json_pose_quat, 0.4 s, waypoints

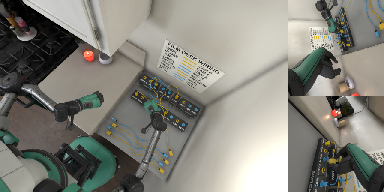R 658 -223 111, 52 6 -85, 27 93 23, 6, tips 16 32 124, 15 61 125, 7 45 62, -10 43 56, -22 42 50. L 478 35 252, 61 41 -68, -54 84 1, 10, tips 15 -30 124, 15 -65 125, 7 -44 74, -10 -40 66, -21 -39 59. Base. Camera 352 -287 1028, 34 13 -93, 56 -82 8
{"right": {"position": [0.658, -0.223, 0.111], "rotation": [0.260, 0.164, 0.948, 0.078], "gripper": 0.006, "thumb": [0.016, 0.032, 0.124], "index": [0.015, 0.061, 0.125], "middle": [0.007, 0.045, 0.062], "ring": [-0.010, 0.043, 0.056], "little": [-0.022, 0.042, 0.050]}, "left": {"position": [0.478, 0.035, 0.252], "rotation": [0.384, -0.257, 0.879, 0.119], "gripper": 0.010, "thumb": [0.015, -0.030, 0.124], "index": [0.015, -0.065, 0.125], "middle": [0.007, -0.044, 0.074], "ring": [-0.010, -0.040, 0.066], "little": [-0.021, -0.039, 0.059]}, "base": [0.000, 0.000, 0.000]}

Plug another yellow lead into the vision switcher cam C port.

{"right": {"position": [0.680, -0.238, 0.093], "rotation": [0.352, 0.044, 0.934, 0.032], "gripper": 0.000, "thumb": [0.017, 0.046, 0.120], "index": [0.018, 0.047, 0.120], "little": [-0.021, 0.042, 0.051]}, "left": {"position": [0.478, 0.036, 0.252], "middle": [0.006, -0.044, 0.074], "ring": [-0.010, -0.041, 0.065]}}
